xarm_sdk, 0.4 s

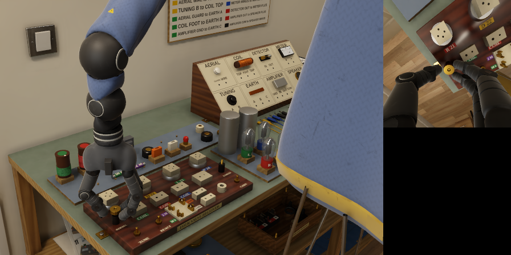R 517 243 68, 0 -1 -100, -60 -80 1, 24, tips 0 -23 177, 15 23 178, -15 23 178. Base. Camera -166 665 670, 65 -62 -44, -68 -73 4
arm.set_servo_cartesian([516.7, 243.4, 67.8, 179.4, -0.6, -36.7])
arm.set_gripper_position(132)
arm.move_thumb(0.0, -23.4, 176.5)
arm.move_index(15.2, 22.8, 178.2)
arm.move_middle(-15.2, 22.6, 178.0)
base.move(0.0, 0.0, 0.0)

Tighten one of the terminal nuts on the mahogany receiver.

arm.set_servo_cartesian([513.8, 244.6, 67.7, 179.3, 0.0, 11.2])
arm.move_thumb(0.0, -23.7, 176.6)
arm.move_index(15.2, 22.3, 178.1)
arm.move_middle(-15.2, 22.8, 177.9)
